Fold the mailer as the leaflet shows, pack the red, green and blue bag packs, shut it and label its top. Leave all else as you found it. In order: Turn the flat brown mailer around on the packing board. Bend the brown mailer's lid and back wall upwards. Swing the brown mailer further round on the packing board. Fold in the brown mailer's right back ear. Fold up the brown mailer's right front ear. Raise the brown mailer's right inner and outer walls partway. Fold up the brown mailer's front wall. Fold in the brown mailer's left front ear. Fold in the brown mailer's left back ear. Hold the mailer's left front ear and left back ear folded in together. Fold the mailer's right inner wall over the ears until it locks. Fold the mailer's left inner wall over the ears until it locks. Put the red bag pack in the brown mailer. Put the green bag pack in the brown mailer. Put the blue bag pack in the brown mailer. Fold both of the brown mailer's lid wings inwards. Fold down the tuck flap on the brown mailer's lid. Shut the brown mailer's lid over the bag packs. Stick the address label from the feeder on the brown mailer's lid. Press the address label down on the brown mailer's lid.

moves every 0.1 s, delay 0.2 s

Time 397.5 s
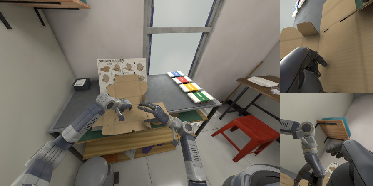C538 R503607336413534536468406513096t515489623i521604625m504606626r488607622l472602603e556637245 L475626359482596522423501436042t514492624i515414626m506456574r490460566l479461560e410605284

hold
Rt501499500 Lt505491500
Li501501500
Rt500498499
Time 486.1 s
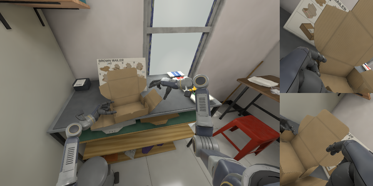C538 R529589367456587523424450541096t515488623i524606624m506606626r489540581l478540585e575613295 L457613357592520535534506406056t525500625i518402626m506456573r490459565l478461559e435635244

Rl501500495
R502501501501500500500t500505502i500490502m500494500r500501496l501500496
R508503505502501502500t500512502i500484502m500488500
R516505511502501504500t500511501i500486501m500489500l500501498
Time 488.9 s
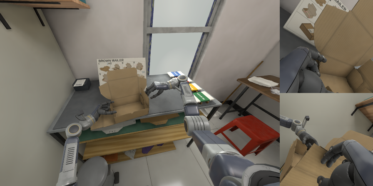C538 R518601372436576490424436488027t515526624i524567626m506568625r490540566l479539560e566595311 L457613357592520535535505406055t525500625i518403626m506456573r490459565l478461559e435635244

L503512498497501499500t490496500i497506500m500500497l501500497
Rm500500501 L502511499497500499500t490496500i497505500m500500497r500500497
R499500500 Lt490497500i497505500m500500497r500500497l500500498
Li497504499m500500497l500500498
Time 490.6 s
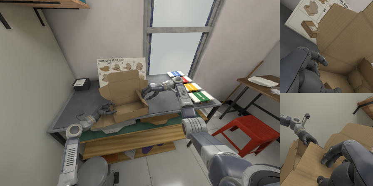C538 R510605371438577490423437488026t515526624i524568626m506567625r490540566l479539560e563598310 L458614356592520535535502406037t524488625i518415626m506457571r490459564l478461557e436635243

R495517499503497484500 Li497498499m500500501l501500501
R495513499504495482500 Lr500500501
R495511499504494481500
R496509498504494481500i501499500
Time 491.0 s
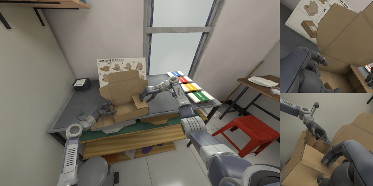C538 R509612371455589491413454482027t515526624i523568625m506568625r490540566l479539560e562596311 L458614356592520535535502406038t525489625i518415626m506457572r490459564l479461558e436635244

R496509498505494482500m500499501
R496509497505494482500
R497509497505494482500 Lm500500501
R497509498505495481500t500501500m501497500
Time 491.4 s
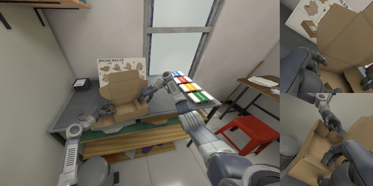C538 R508615371481598495406480472028t515525624i524568625m506569626r490540566l479539560e560591314 L458614356592520535535502406038t525489625i518415626m506457572r490459565l479461559e436635244

R498509499506497481500
R499508499506498483500i499499500
R499507499505499487500t500502500m500498500
R500504500503500491500
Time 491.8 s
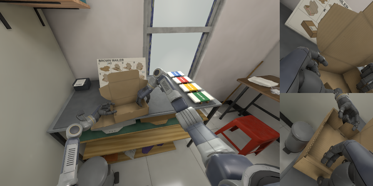C538 R508618370507600503406508466027t515526625i524568625m507567626r490540566l479539560e557588316 L458614356592520535535502406038t525489625i518415626m506457573r490459565l479461559e436635244

hold
hold
Rm499499499
R500501500t500504500m499498499
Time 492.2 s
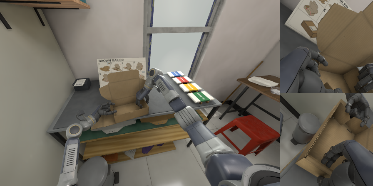C538 R508619370515599505407516466025t515527625i523567625m507567626r490540566l479539560e556588316 L458614356592520535535502406038t525489625i518415626m506457573r490459565l479461559e436635244

R500503499502500494500t500505500e501497501
R499504500504500489500t500504499i500498500
R500503500504500491500t501515495i500492498m500493498r500500498l500500498
R503502501t503526490i499486496m500486495r500500497
R505502502t503532487i498485495m499484494r500500497l501500497
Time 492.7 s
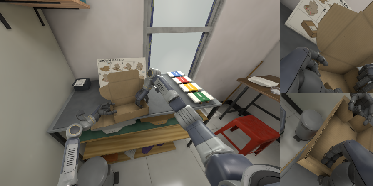C538 R508620370524597509409526467024t515528625i523567625m506567625r490540566l479539560e555587317 L458614356592520535535502406038t525489625i518415626m506457573r490459565l479461559e436635244

R506501502499500501500r500500497
Ri498485495m499483493r500500497l501501498
Rr500500497l501501498
Ri499487495m500486494r500501497l500500498
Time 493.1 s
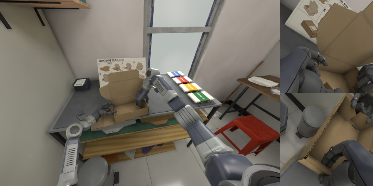C538 R510620371524597509409525467013t515535623i523563624m505563624r490540562l479539556e556587316 L458614356592520534535502406038t525489625i518415626m506457573r490459565l479461559e436635244

Rt504526489i498489496m500489496l500500498
Rr500501498l500500498
Rt503526488r499501497l500501498
R499500499499501503500i499490497m499490496l500501498
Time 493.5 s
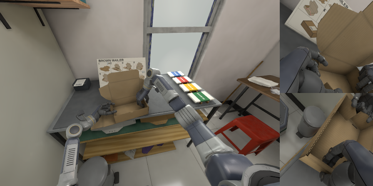C538 R510620371525596509409526467005t515538622i523557623m506557623r490542559l479540554e556586316 L458614356592520534535502406039t525490625i518415626m506457573r490459565l479461559e436635243

R500500500497501507500
R500501500496500510500
R501502500496499510500
R501505500496500510500
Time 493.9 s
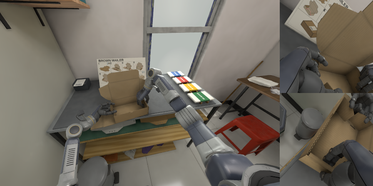C538 R510620371518598506407519467004t515538622i523557624m506557623r490542556l478541551e557587316 L458614356592520535535502406039t525490625i518415626m506457573r490459565l479461559e436635243

R500508500497501508500
R500511500497501506500t504527488l500501499
R501514500m500493497r500499500
R501516500498501501500m500492496
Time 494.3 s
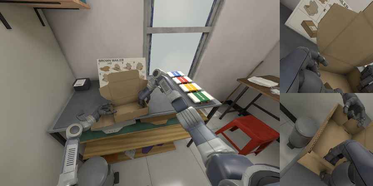C538 R510620371505600503406506466004t515536623i523556623m505555623r489544556l478541551e558589316 L458614356592520535535502406039t525489625i518414626m506457573r490459565l479461559e436635244

R501518500i499492496
R501519500
hold
hold
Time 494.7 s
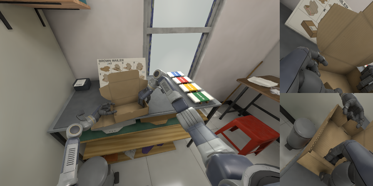C538 R510620372504600504406505465004t515536623i523555623m506554623r489544556l478542550e558589316 L458614357592519534535502406039t525489625i518414626m506457573r490459565l479461559e436635245

R502512501495501503500 L501508501
R503506501494501506500 L501507501
R503501501495502508500
R504497501495502508500
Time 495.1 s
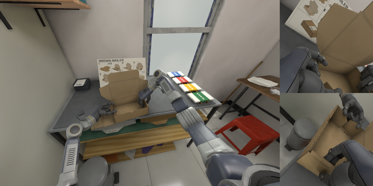C538 R510620371501600502407501464004t515535623i523554623m506554623r489544556l478542550e558589316 L458613357592520534535502406039t525489625i518414626m506457573r490459565l479461559e436635244

R504497498496503505500 L501507500499502500500
R505498493498505502500i498491497m499492495 L502507499499503500500
R508498488498507501500 L504507498499505501500
R511498484498508502500m500491495 L507507496499507501500
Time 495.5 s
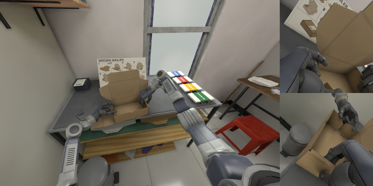C538 R511619369495600499406495467004t515536623i523556623m506555623r489544556l478542550e561591314 L458613356593519533533502406039t524490625i518414626m506457573r490459565l479461559e436635244

R512499482499509502500t503527487 L508507496499508500500
R511499482499509501500t503530487i499487495m500488494 L508507496499508500500
R509498486499507500500 L506507497499506500500
R507499491499505501500 L504507498499504500500
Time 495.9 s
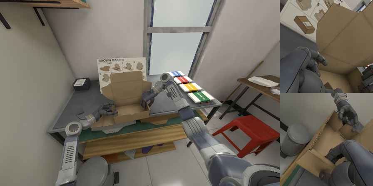C538 R514619362494600500403494477004t515537623i523556624m507556623r489544556l478542550e566601307 L461613354595520523523502403040t525490625i518413625m506457573r490459565l479461559e433635246

R505499496e506502497 L503507498
hold
R503499500499501500500 L501507498499501501500
hold
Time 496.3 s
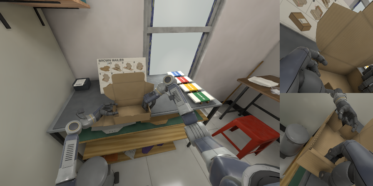C538 R515619360493600500402493481004t516538624i524556624m507556624r489544556l478542550e569603305 L462614354596520520520502402040t525490625i518412625m506457573r490459565l479461559e433634247

L501507499
L500499499500500500500
Ri497486494m498486493
hold
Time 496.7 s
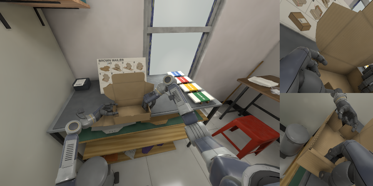C538 R515619360494600500402494481004t516537624i524556624m507556624r489544556l478542550e569603305 L462613354596520519519502402041t523490625i517412625m506457573r490459565l479461559e433634247

L501503499
L500499499
hold
hold
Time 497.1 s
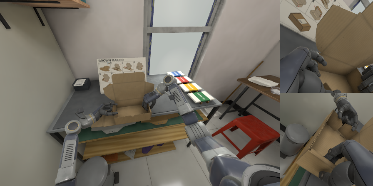C538 R516619360494600499402494481004t516537624i524556624m507555624r489544556l478542550e569603305 L462612353596520519519502402041t520491625i516413625m506457573r490459565l479461559e433634247

hold
L500499499500500500500
hold
hold
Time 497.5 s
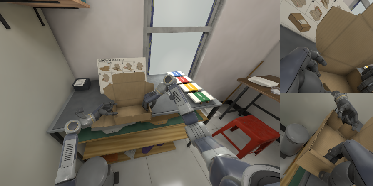C538 R516619360494600499402494481004t516537624i524555624m507555624r489544556l478542550e569603305 L462612353596520519520501402042t518492625i515413625m506457573r490459565l479461559e432634247

hold
Rt504530486
R500499499499501501500t502517494i498493497m499493496
R500498499t500502500i500499500m500499500 Lt497503499i500498500
R499497499499502502500t500499500i500501500m500501500 Lt497505499i500497500m500500501r500500501l500500501
R498497498499502503500t500498500i500503500m500503500 Lt497505500i500497500
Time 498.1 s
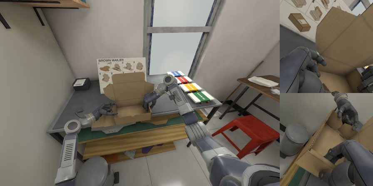C538 R516619360493600499402493482005t516536625i524556624m507555624r489543556l478542550e569603305 L462612353596520519519501402043t518492625i515413625m506457573r490459565l479461559e432634247

R499498498t500498499i500504500m500504500 Lt497505500
R499499499500501501500t500494499i500508500m500507500r500499502l500499501 L501499499500501500500t496505500i499498500
Rt500489499i500511501m500511501r500500504l500499503 L501494495i499498500
Rr500499503l501498506 L499483488500500500500t495504499
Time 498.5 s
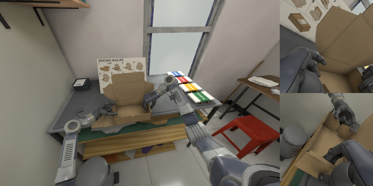C538 R515618359490600498402490484012t516532625i524559624m507559624r490543556l478542550e569604305 L462612353596520519519501402048t518496625i516410625m506457574r491459566l479461560e432634247

R500494499t499495500m499506501r501497504l501499504 L492476479t498501500
R501484498t499500500m499502500r500498504 L480479469t500499500
R500471498i500501500r500500502l500500502 L473486465503500503500t502498500i501501500
R498459499r500500502 L473492468509498507500i500501500
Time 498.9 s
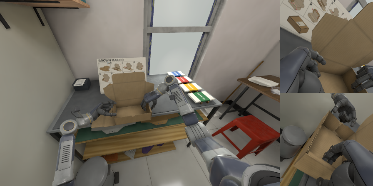C538 R515616359490599499402490484032t515522624i524569625m507569625r490540561l478540556e569603305 L459605347596520519519501402052t513500624i515408625m506457574r491459566l479461560e433635244

R487459501500502498500r500500502e500472516 L479498473513497510500
R469474503500506495500l500500502e493474515 L485502479515498511500
R456491505500508493500r500500502e481482512 L488504484515498512500
R453505505501508493500r500500502l501500501 L490505486514497512500
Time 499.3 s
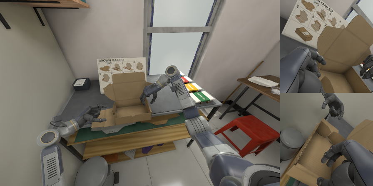C538 R511601360492600499401492487031t515523624i524570625m506570625r490540564l478540557e567593312 L449603335592528526522517404050t515498624i515409625m506457574r491459566l479461560e439636238

R462518504501507494500 L492506487514497511500
R480535501501504497500l501499501 L494506488515497511500
R495545499 L494506489515497512500
R501544499 L495506489515496512500
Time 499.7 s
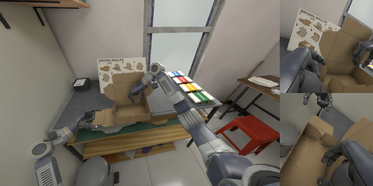C538 R494605362502600500400502497031t515523624i524570625m506570625r490540566l479540559e559593313 L444606329585536537521541411050t515498624i515409625m506457574r491459566l479461560e447637233

R501537500 L495506488515497512500
R501527499 L493507488514497512500
R501519499 L493507489514497511500
R500513499 L494507489515497511500
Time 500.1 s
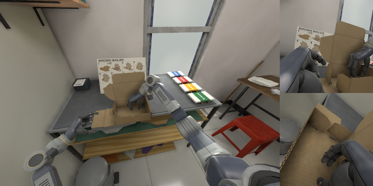C538 R493623362502600500400502498031t515523624i524570625m506570625r490540566l479539560e559601309 L441608325576541550516563424050t515498624i515409625m506457574r491459566l479461560e453636229

R501511499 L494507489515496512500
Rm500501501 L494508490514496512500
Ri500502501m500502501 L494508490514497512500
Rt501501501 L494508490515497512500
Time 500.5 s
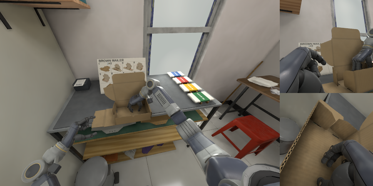C538 R493626363501600501400501498031t514523624i524568625m506569625r490540566l479539560e559602309 L438612322565541564507580441050t515498624i515409625m506457574r491459566l479461560e459635227

Ri500503501 L494508490515497512500
L494508490514497512500
Ri499503501m500502501 L494507491513497510500
Rt501501500m500502501 L495505493510498508500
